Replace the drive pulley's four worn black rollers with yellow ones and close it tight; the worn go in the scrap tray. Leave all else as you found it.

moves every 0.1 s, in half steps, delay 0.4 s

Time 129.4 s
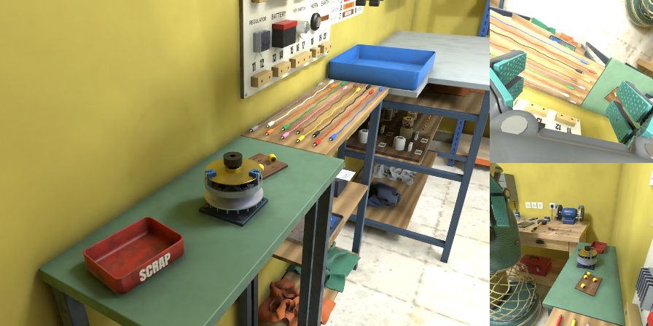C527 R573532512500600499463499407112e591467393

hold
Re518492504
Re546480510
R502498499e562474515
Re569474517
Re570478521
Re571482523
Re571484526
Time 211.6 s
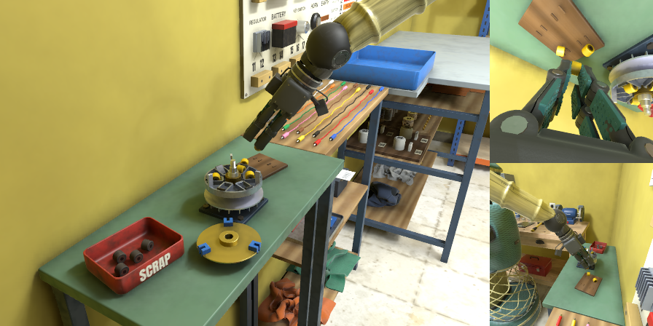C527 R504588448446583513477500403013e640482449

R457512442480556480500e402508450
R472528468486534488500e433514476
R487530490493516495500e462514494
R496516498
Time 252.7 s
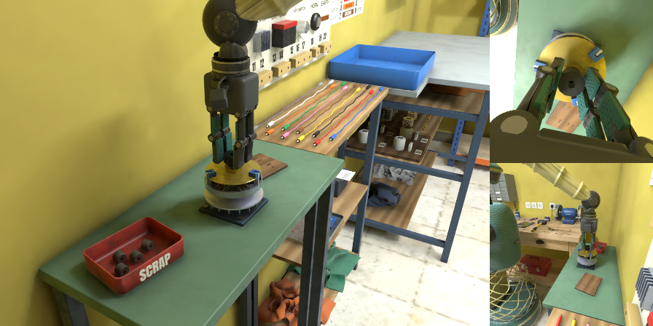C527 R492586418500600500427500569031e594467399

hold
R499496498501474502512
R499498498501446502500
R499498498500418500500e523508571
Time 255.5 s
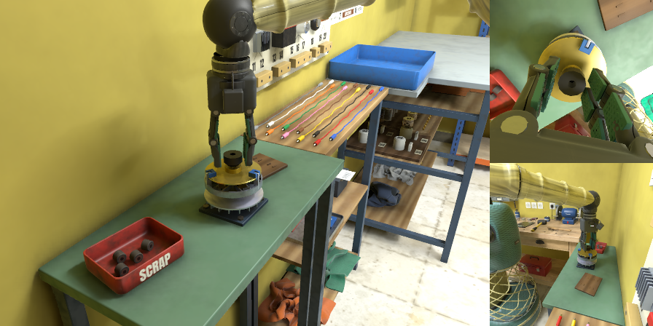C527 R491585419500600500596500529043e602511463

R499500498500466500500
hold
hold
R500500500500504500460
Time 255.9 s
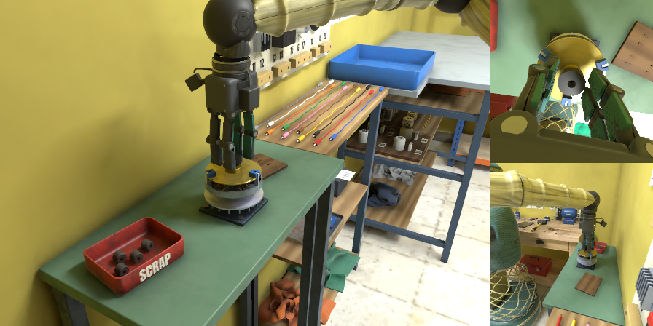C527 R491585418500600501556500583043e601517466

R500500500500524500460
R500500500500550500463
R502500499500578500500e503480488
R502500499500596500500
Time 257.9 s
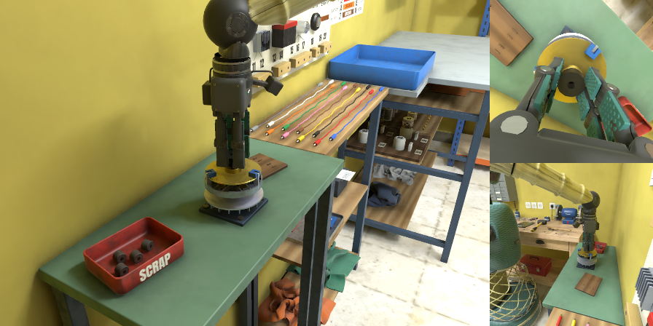C527 R492586418500600500470500405032e603488444

R497498500500610500500
R498498501500612500500e483462414
R498498501501612502500
R500498500501612502500e479470409
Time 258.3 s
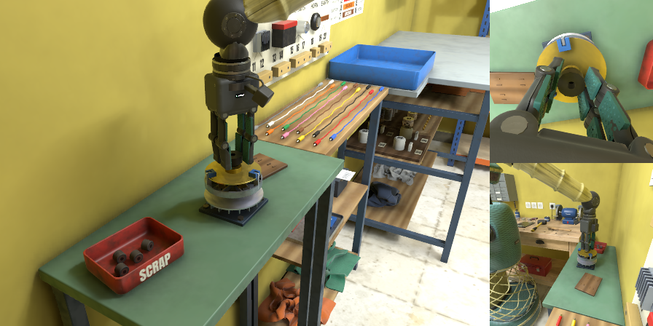C527 R492586418500600500409500459032e601478429

R500498500501610502500
R500498500500610500500
R500496500500582500500e480488426
R500496500503536500500
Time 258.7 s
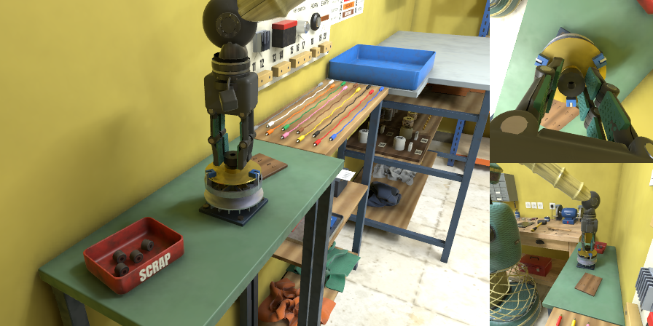C527 R492586418500600500415500552032e596469406

hold
hold
R502496499502474499511
R502496499502446499500e515504544
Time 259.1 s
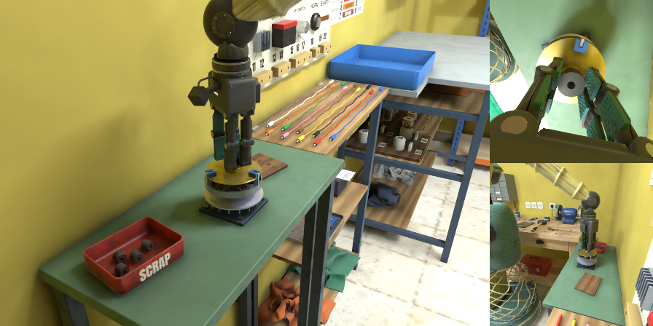C527 R491586418500600499457500590032e592466392

R503500500503420500500
R501502502503400500500e524518585
R500502500502392499500
R500500500500388500500
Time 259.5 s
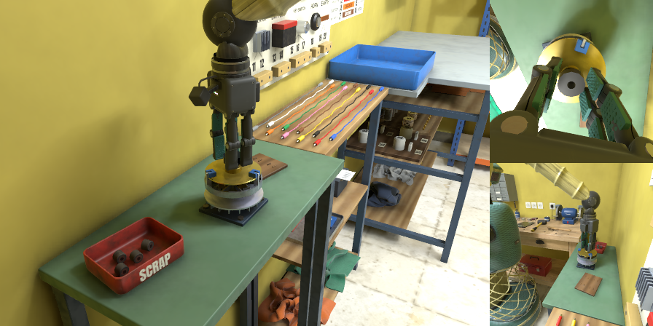C527 R491585418500600500441500580044e593466396

R499500498500388500500e521538591
R499500498502390499500
R500500500502392499500e513544581
R500500500500390500500
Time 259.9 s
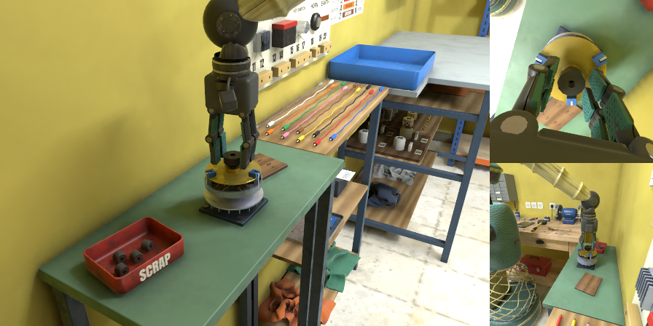C527 R492586418500600501403500523043e597469410

R500500500499390498500
R500502500500390497500e505548568
R500500497502390499500
R502500499500390500500e506550556
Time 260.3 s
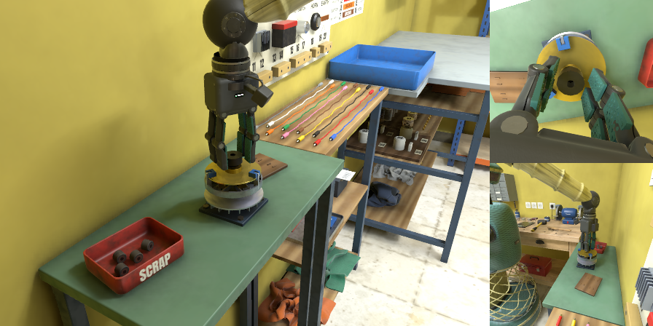C527 R491586418500600501425500434043e602481433

R502500499500390500500
R500502500500390500500e500550548
R499500498500388500500
R499500498500390500500e497546538
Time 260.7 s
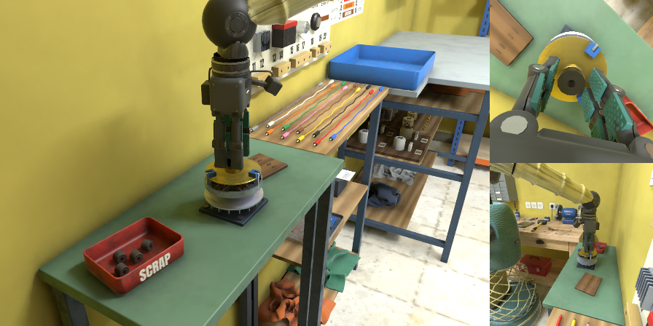C527 R492586418500600501490501401043e603488443

R500500500502392499500
R500502500502394499500e496542531
R500500497500394500500
R502500499500394500500e498538527
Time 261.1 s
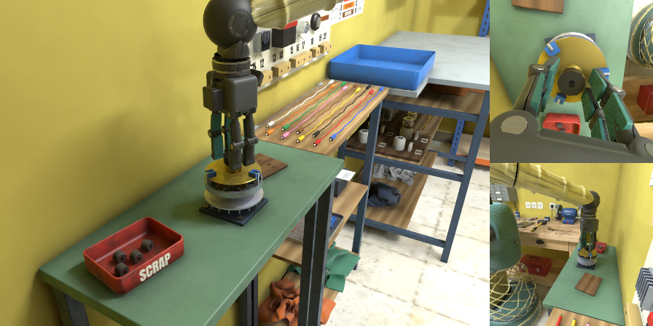C527 R491585418500600500568500427043e603499454

R499500498500394500500
R499502498500394500500e496536521
R499500498500394500500
R500500500502396499500e496534518
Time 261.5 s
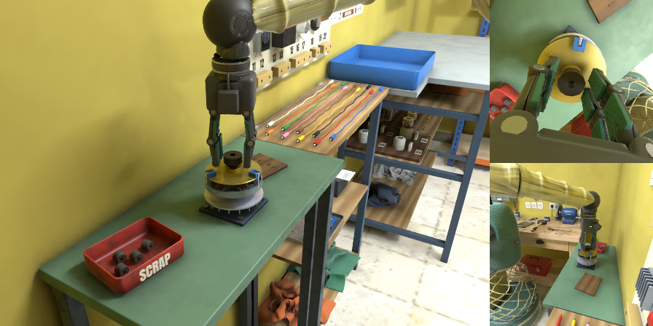C527 R492585418500600500600500510043e602510462

R502500499502424499500
R500500500500466500500
hold
hold
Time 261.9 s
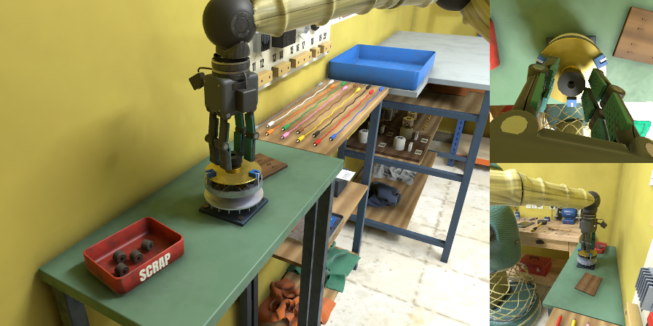C527 R491586418500600500562500579043e601517466

R500500497500506500460
R500500497500526500460
R500500497500550500460
R499500498500576500490e503480490
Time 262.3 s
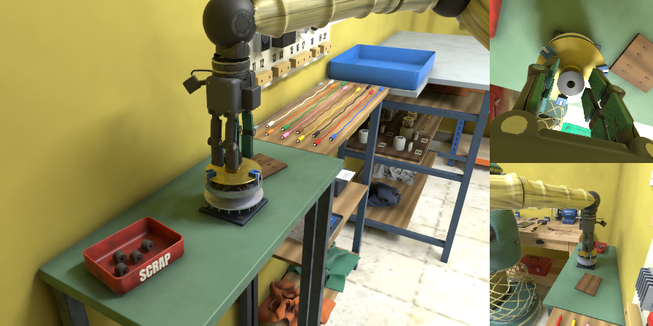C527 R491586419500600500549500587043e601519467

R499500498500596500490
R499500498500604500490e505470483
R499500498500606500500
R499498498498604501500
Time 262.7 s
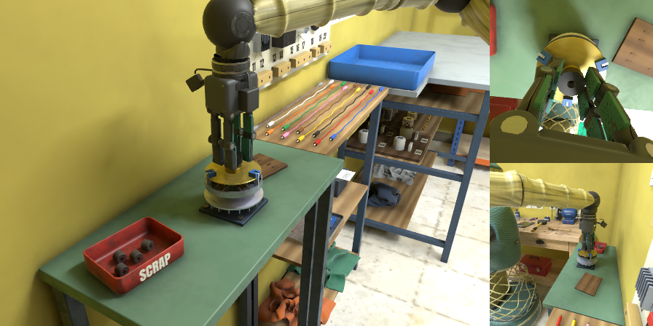C527 R491586418500600500571500570032e602516466

R499498498498606501500e504464476
R499498498500606500500
R499498498500606500500e502462470
R499498498500606500500
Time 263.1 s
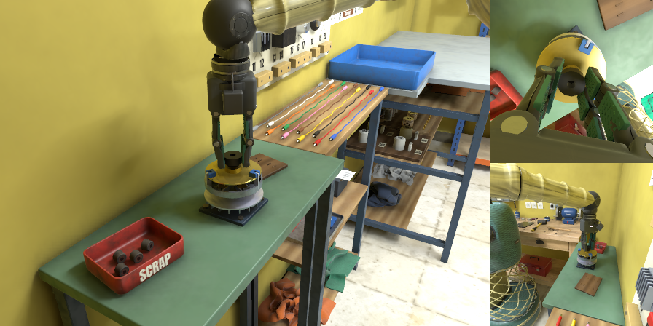C527 R491586418500600500599500489031e602508461

R499498498500610500500e502458463
R499498498500610500500
R499498498500610500500e498454456
R499498498500612500500
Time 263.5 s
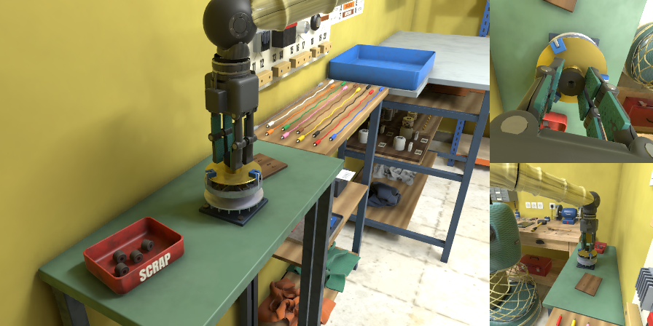C527 R491586418500600500560500420031e603499454

R499498498498610501500e496452447
R499498498498610501500
R499498498498610501500e493454437
R499498498500610500500e494456434
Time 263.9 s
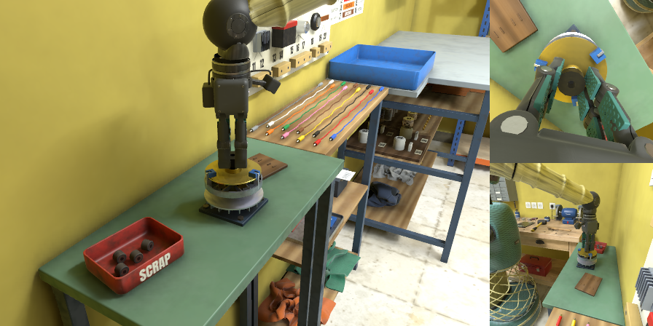C527 R492586418500600500480500402031e602489444

R499498498500610500500
R499498498501612502500e488458420
R499498498501612502500
R499498498500610500500
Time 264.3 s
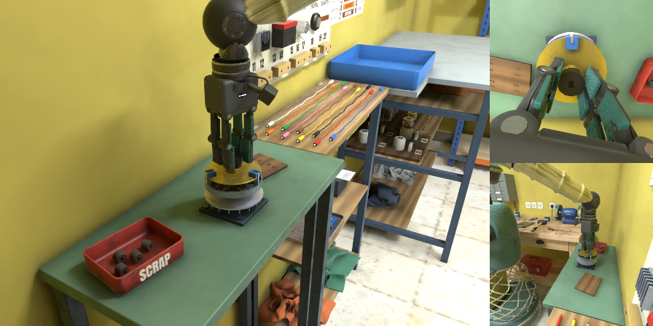C527 R492586418500600500413500450031e601479430

R500498497500610500500e479468409
R500498497500610500500
R500498497500610500500e474478406
R499496498502582499500
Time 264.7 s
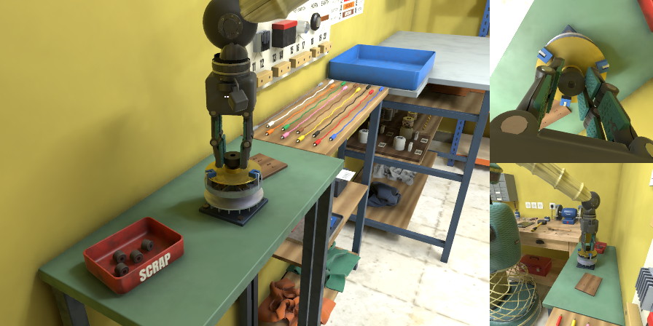C527 R492586418500600499405500533031e597470412

R499496498502534499500
hold
R499496498501500502500
hold
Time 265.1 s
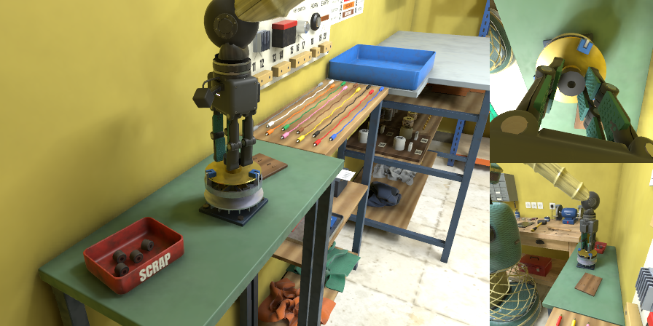C527 R492586418500600500450500587031e593467397

R499496498501498502512
R499496498500484500500
R500498497500460500500e513504536
R503502500501432502500
R501502502502406499500e524518583
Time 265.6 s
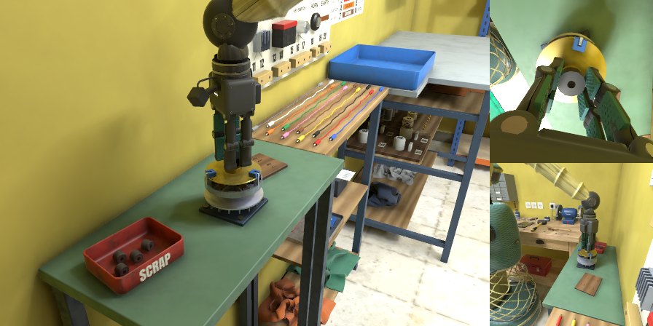C527 R492586418500600500458500591031e592466393

R500500500502394499500
R498500501500390500500e523530594
R500500500500388500500
R502500499500390500500e517540586
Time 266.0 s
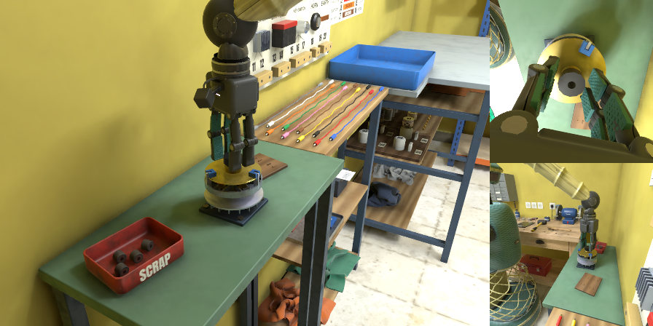C527 R492586418500600500426500568043e595468405

R500500497502390499500
R500500500502390499500e511546578
R500500500500390500500
R500502500500390500500e508550568
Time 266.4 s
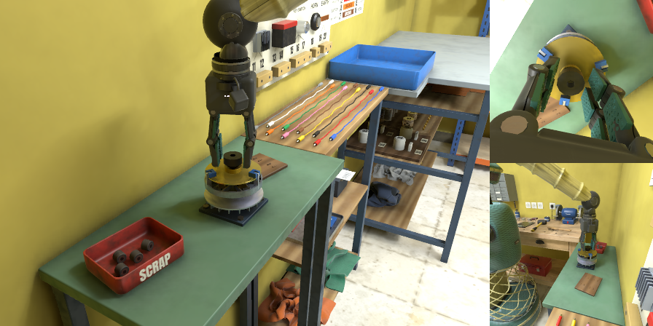C527 R491586418500600500400500500043e599473419

R500500500502390499500
R499500498502390499500e502550557
R499500498500388500500
R500502500500388500500
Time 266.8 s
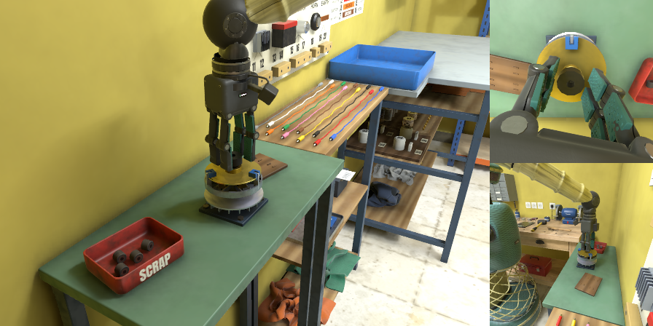C527 R492586418500600500442500418043e602486440

R502500499502392499500e499548541
R500500497502394499500
R500502500500394500500
R499500498500394500500e498542532
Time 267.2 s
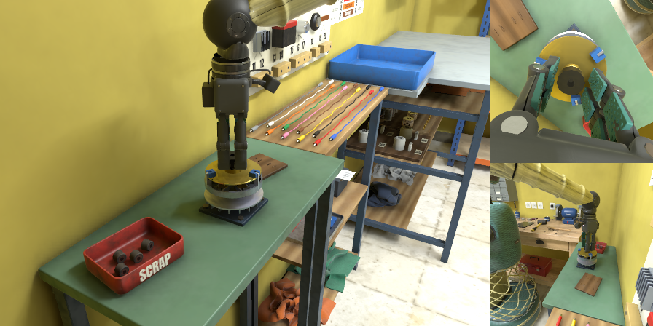C527 R491586419500600500524500403043e603496451

R500500497502394499500
R500500500502396499500e495538527
R500500500500396500500
R500500500500396500500e496536521
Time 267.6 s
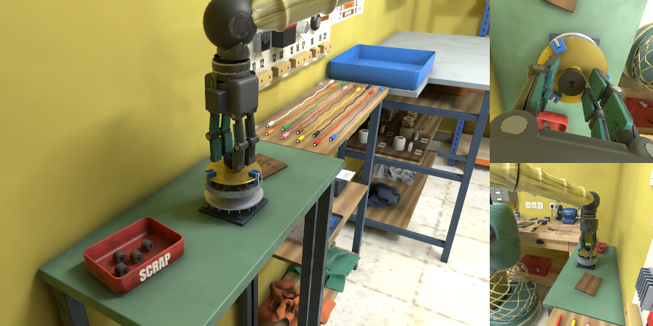C527 R491586419500600500587501451043e603505459

R500500497502394499500
R500500497502394499500e494534518
R499500498500406500500
R500502500500444500500
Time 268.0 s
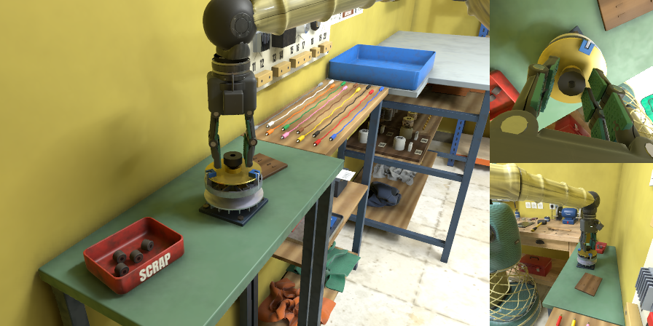C527 R491586418500600500598500520043e602511463

hold
hold
hold
R501500502500526500460
